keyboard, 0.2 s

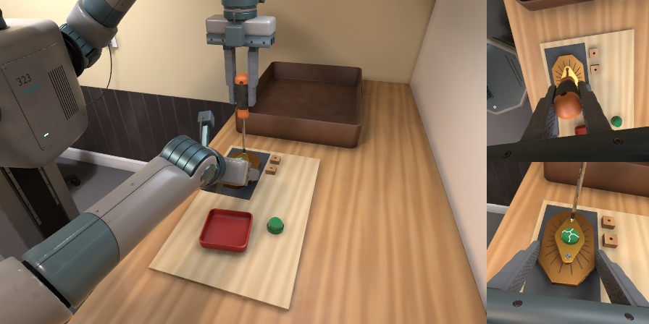R -29 427 561, 24 63 74, 95 0 -31, 88. L -8 267 621, 0 100 0, 95 0 -31, 33. Base. Camera 1256, -1 58 81, 100 2 0

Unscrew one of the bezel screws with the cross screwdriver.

R> x10 L> d1 r6 w1 e1 x33
